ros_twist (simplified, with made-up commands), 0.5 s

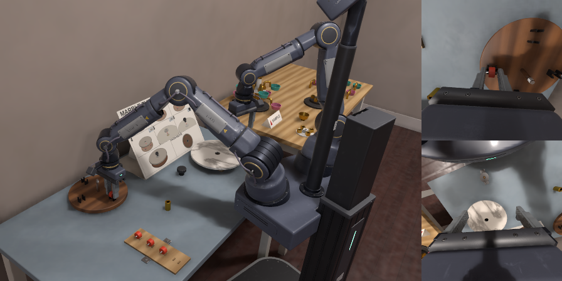R 304 52 250, 0 0 -100, 0 100 0, 110. L 467 529 52, -1 0 -100, 98 22 -1, 27. Base. Camera -586 1054 963, 63 -60 -50, -66 -75 7

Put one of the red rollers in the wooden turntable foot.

right_twist: {linear: {x: 0.000, y: 0.000, z: 0.000}, angular: {x: 0.00, y: 0.00, z: 0.00}}
right_gripper: {position: 0.110}
left_twist: {linear: {x: 0.000, y: 0.001, z: -0.016}, angular: {x: 0.00, y: 0.00, z: 0.00}}
left_gripper: {position: 0.042}
cmd_vel: {linear: {x: 0.000, y: 0.000}, angular: {z: 0.000}}
